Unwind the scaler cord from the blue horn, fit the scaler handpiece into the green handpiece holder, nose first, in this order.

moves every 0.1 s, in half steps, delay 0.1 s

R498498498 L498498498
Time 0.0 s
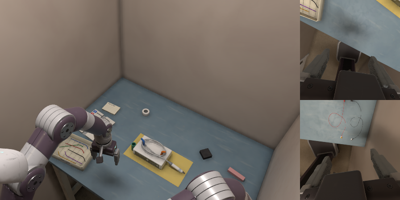C545 R584758335501600500597499477094e543647319 L464762409501600500597500477094e439651371

hold
R496498501 B500500499
R495498503500498500500 B501500497
R493498504 B501500495
R493498506500498500500 B502500494
R493498507 B502500493
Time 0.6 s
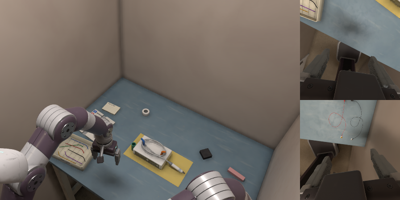C545 R584758335500600499597499477094e543647319 L466762409501600500597500476094e440651372

R492498510500496500500 B502500491
R490498512 B503500490
R490496512502496500500 B504500489
R491498514502494500500 B504500488
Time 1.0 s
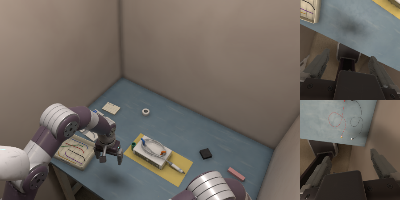C545 R584758335500600499597499476094e543646318 L469762409501600500596500473094e442651373

R489498517500494500500 B504500486
R487498517500494500500 B504500485
R485498517500494500500 B504500484
R486498519500492500500 B504500483
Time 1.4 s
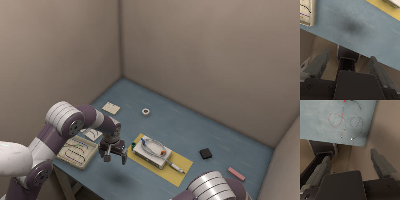C545 R584758335500600500597499477094e543646318 L474762410500600500595500469094e446651375

R486496521500492500500 B505500482
R484496524502492500500 B506500481
R484498524502492500500 B506500480
R483498526500492500500 B506500479
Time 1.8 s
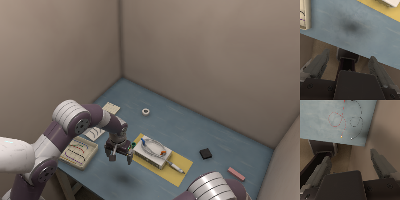C545 R584758335501600500597499477094e543646318 L481762411501600500593500464094e451652378

R483498526500492500500 B506500478
R483498526500492500500 B506500477
R481498526500492500500 B506500477
R481498526502490500500 B507500477
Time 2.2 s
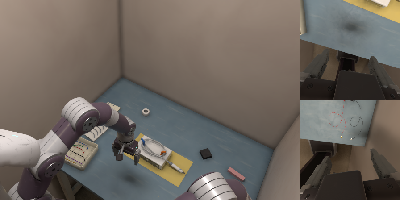C545 R584758335501600499597499476094e544646317 L489762411501600500590500457094e457651380

R481498528502490500500 B507500476
R482498530500490500500 B507500476
R482498530500490500500 B507500476
R481498528500490500500 B507500475
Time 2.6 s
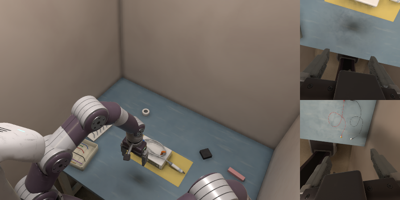C545 R584758335501600499597499477094e544646317 L498762411501600500587500451094e464651382

R479496529502492500500 B507500475
R479496529502492500500 B507500475
R482498530500490500500 B506500475
R482498530500490502500 B506500475
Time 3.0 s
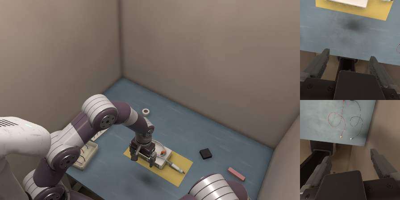C545 R584758334501600499597499476094e544646316 L507762410501600500583500445094e471651384

R481498528500490502500 B507499476
R481498528502490500500 B507499477
R483498528502490500500 B507500477
R483498528500492500500 B507500477
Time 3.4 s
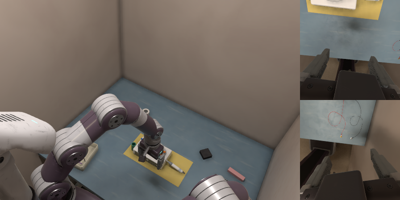C545 R584758334501600500597499476094e545646315 L516762408501600500579500439094e478651385

R481498528500492500500 B506500477
R481498526500492500500 B506500478
R482498524502492500500 B506500479
R484498524502492500500 B506500480
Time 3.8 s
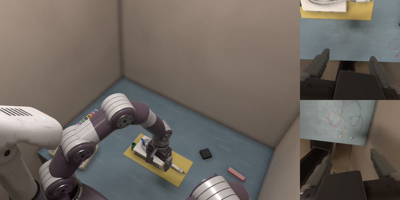C545 R584758334501600499597499476094e545646315 L524762406501600500575500433094e485651385

R486498523500492500500 B505500481
R486498523500492500500 B505500482
R486498521500492500500 B505500482
R486498519500494500500 B504500483
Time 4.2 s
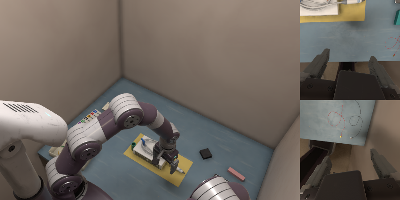C545 R584758334501600499597499476094e545646314 L531762404501600500571500429094e490651385

R487498517500494500500 B504500485
R487498515 B504500487
R489498515502496500500 B504500487
R491498514502494500500 B503500488
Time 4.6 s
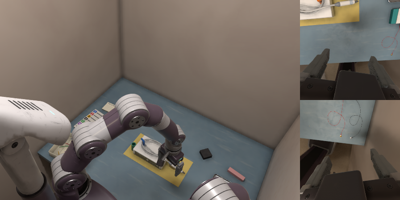C545 R584758333501600499597499475094e545646314 L536762402501600500567500426094e495651385

R492498512 B503500490
R492498510500498500500 B502500492
R494498509500498500500 B502500493
R493498507500496500500 B502500494
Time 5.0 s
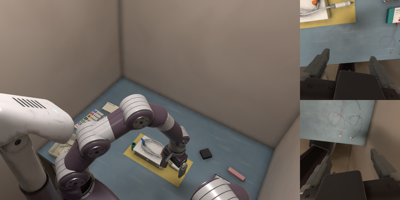C545 R584758333501600500597499475094e545646313 L539762401501600500565500424094e497651385

R495498505 B501500495
R496498503 B501500497
R496498501
hold
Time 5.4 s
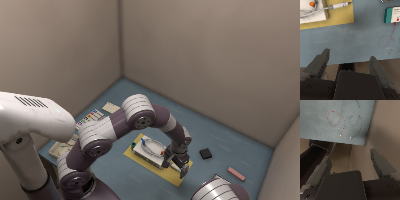C545 R584758333501600500597499476094e545646313 L541762400501600500564500423094e498651385

hold
L500508508500486500500
L503516516500472498495
L507524523500462498500
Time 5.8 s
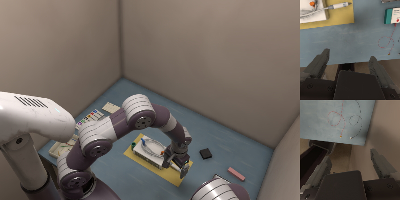C545 R584758333501600500597499476094e545646313 L541763401501600500570500428093e499653386

L508528527500456498497
L508532527498452498500
L508532529498448498496
L508534531500448498500
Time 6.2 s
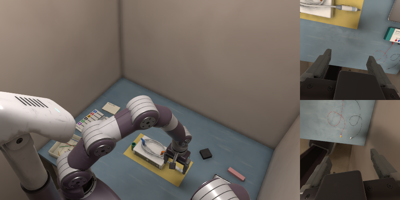C545 R584758333501600500597499476094e545646313 L544770407502600499590498456082e503659391

L510534531500448498497
L510534531500446498500
L508532529499448496496
L508532531497448496500
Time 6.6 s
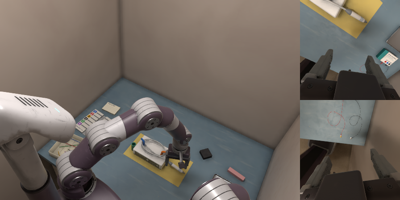C545 R584758333501600500597499476094e545646313 L546778414503600498600497495075e505667396

L508534531498448498497
L510534531498448498500
L510534531498448498496
L508534531498448498500
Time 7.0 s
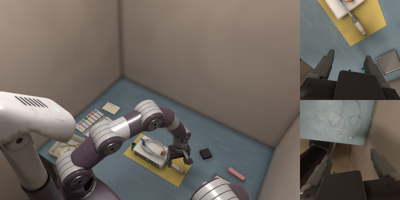C545 R584758333501600500597499476094e545646313 L549785421504600497594497534068e507676402

L508534529498446498497
L510532529498446498500
L510532531498448498497
L508530529498452498500
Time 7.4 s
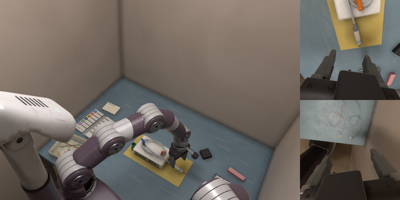C545 R584758333501600500597499476094e545646313 L551793428506600496572498569062e509685406

L507528525498456498500
L506522521498464500500
L504518518500472500500
L502510510500484498500
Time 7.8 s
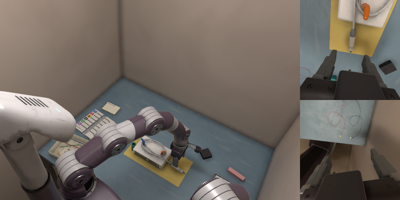C545 R584758333501600500597499476094e545646313 L553799433507600496548500588062e509692409

L500502502500494498497
L498496498502500500497
L498496498502500500497
hold
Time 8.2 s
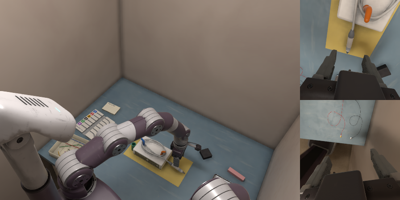C545 R584758333501600500597499476094e545646313 L553800434507600497544500590062e509692409

L498500498500500500497
hold
hold
hold
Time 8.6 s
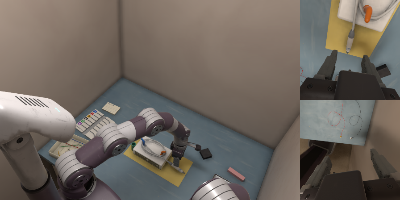C545 R584758333501600500597499476094e545646313 L553800434507600497543500590059e509693409

hold
hold
L498496498
hold
L498496498
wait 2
L491518504500500500495
